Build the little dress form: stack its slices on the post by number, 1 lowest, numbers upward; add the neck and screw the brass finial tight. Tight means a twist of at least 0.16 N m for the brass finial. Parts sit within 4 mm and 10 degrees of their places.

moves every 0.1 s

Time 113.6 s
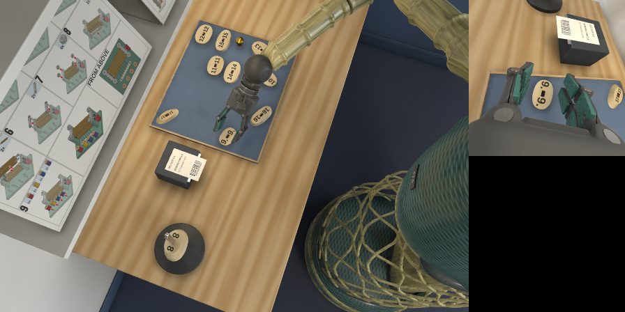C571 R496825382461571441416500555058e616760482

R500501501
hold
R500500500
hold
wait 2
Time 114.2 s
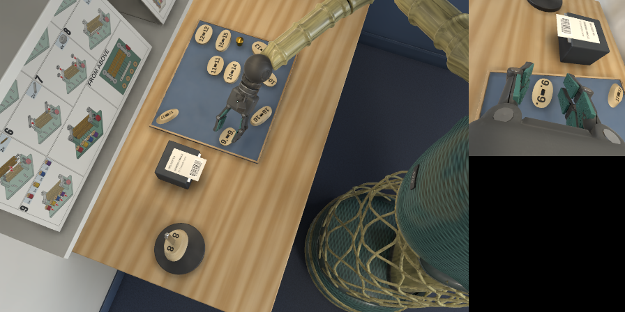C571 R497826383461571441416500555058e617760482

R498507499
R497515499500501500500
R498519500
R499518501
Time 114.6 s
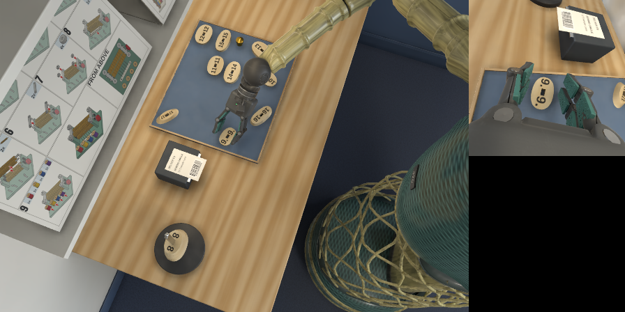C571 R496831383461571441417500555058e616762481

R500514500
R500509499
R500504500
R500502500
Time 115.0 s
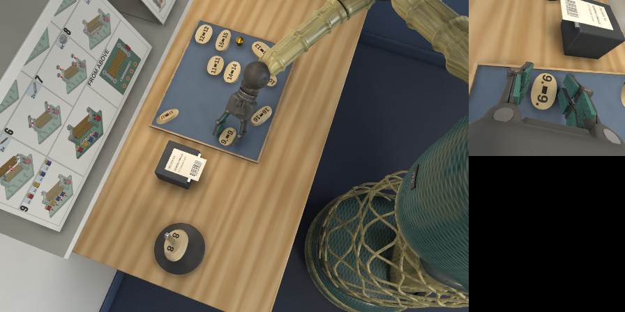C571 R496835383461571441417500555058e615764480

hold
hold
hold
R500500499500500500479
hold
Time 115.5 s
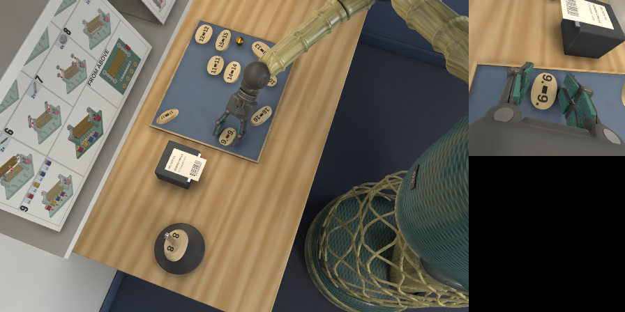C571 R496836383461571441417500556055e615764480

hold
hold
hold
hold
R500493500
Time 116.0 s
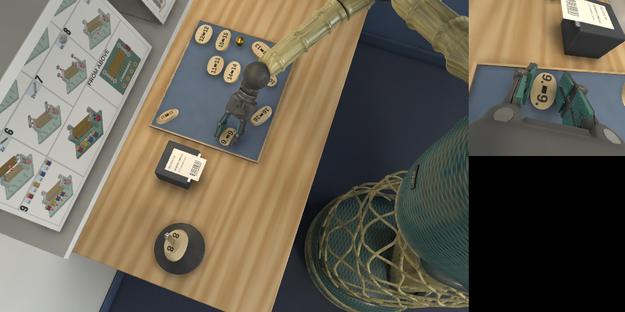C571 R496836383461571441417500556045e615764480

R500482500
R499470497e501491504
R498461493500499500500e498489503
R495457485500498500500e490487501
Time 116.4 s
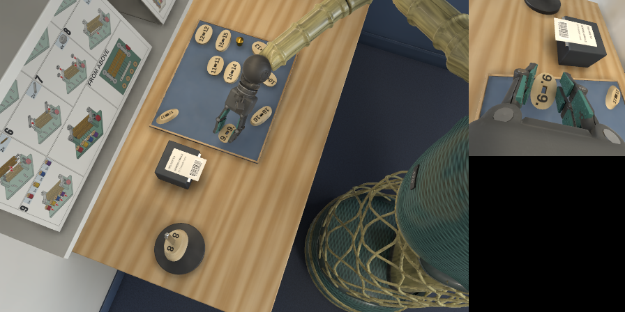C571 R495822381461571441417499555045e615760482

R491457476500498500500e481487497
R488462467500497499500e473491492
R485465462500496500500e467493488
R484468459500496500500e464494485
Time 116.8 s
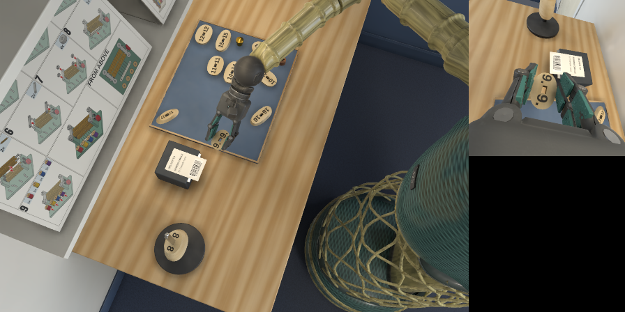C571 R489806367464571440414500551045e604755479

R484468459500496500500e464493484
R484468459500496500500e464491483
R484468459499497500500e464492481
R484468458499497500500e464491479
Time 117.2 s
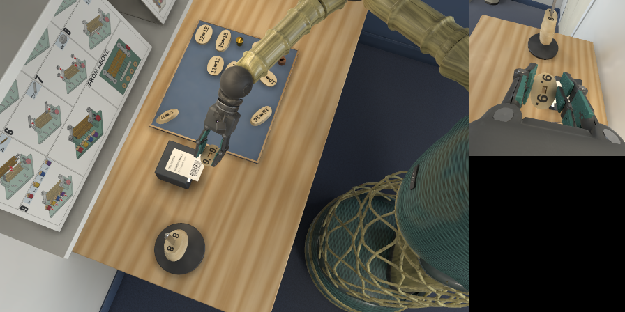C571 R482792349467571437411500546045e589752471

R484468459500496501500e464491477
R485468460500496501500
R485468459500496500500
R484468459500497500500
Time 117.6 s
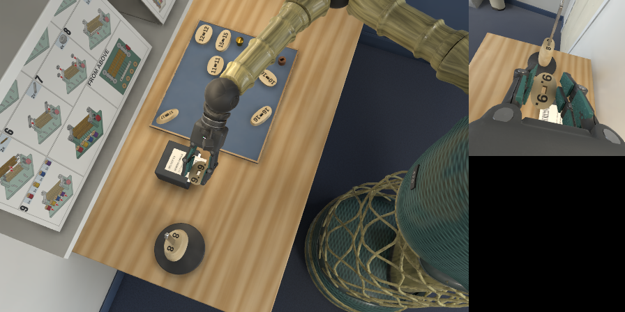C571 R475778332471571436409500541045e573747461

R484468458500497500500e466487471
R484469459500496501500e467488469
R484469459500496501500e468486468
R484473457500497500500e468486465
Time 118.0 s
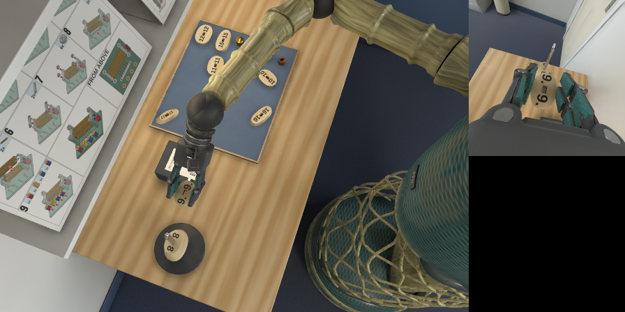C571 R468765314475571434407500536045e558741448

R483480454e468488461
R482488453500499501500e472492462
R483494455e475496462
R486500464e481497469
